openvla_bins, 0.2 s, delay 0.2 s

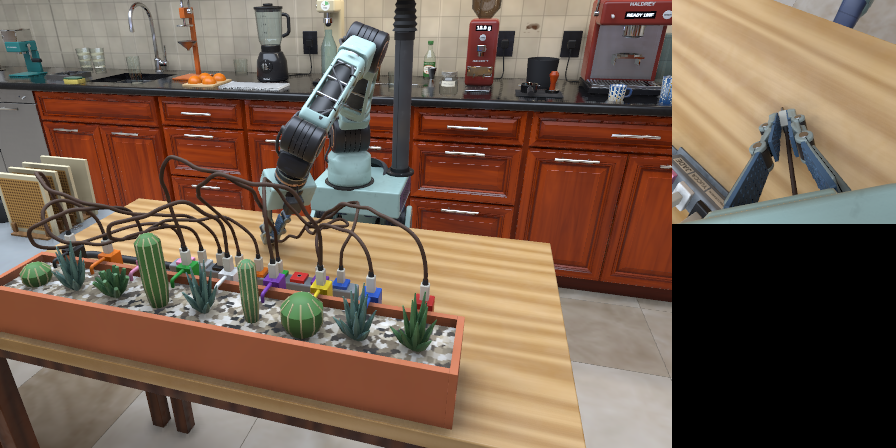R -142 22 1090, -30 62 72, 87 -13 47, 12. Base. Camera 508, -2 -91 -42

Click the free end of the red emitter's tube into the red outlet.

136 113 122 92 140 133 0 128 128 128
